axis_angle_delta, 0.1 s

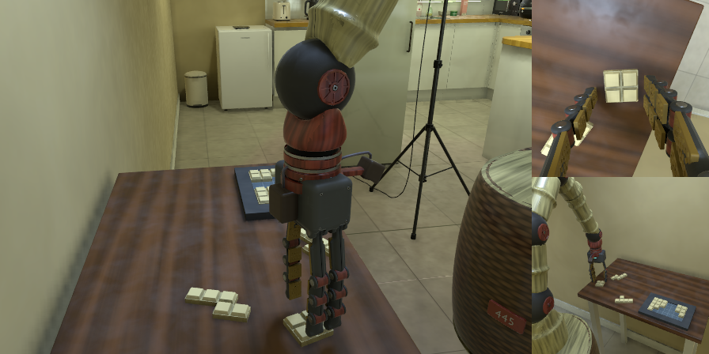R 534 -79 46, 0 0 -100, 9 100 0, 60. Camera 825 298 414, -48 -79 -39, -85 52 -1

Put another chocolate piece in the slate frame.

position: 0.0 0.1 -0.5
